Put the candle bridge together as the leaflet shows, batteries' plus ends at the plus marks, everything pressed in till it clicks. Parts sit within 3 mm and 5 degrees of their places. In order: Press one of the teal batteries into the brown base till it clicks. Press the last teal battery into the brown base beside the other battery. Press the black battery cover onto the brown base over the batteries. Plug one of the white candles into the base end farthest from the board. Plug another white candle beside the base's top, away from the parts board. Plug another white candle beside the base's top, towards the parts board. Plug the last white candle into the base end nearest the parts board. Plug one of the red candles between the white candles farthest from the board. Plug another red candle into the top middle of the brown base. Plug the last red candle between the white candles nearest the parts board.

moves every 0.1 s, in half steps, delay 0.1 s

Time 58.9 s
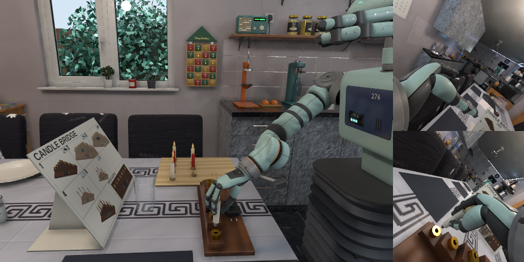C515 R514583387470595493409469472010t513528604i521549606m505550605e573556468 L541485334413515546547504588080t513510603i518411604m503411605e630527294

R501506504
R501502504
R503500503
hold
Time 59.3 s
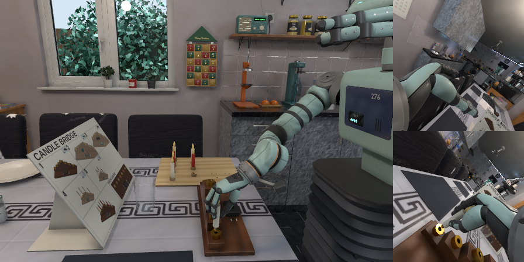C515 R514585387470595493409469472010t514528604i521549606m505550605e573557468 L541485334413515546548504588080t513510603i518411604m503411605e630527294

R501498502
hold
Rt500511496i498493497
hold
hold
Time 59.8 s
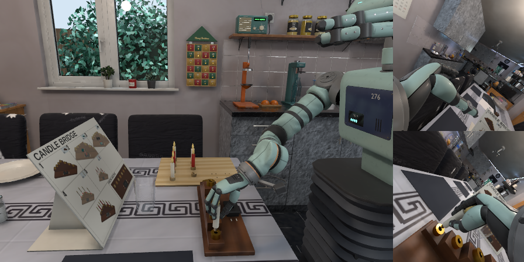C515 R514585387470595493409469472009t513528604i520549605m505550605e573557468 L541485334413515546548504588080t513510603i518411604m503411605e630527294

R503502503
R503508503
R503510503
R503508503
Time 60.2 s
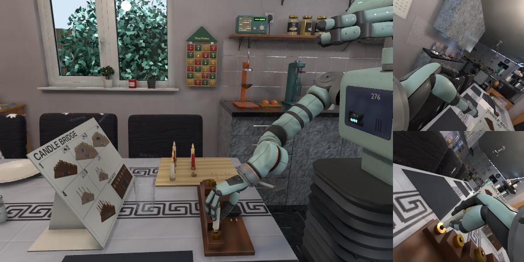C515 R514587387470595493409469472009t512528604i520549605m505550605e574557468 L541485334413515546548504588080t513510603i518411604m503411605e630527294

R503508503
R501508502
hold
hold
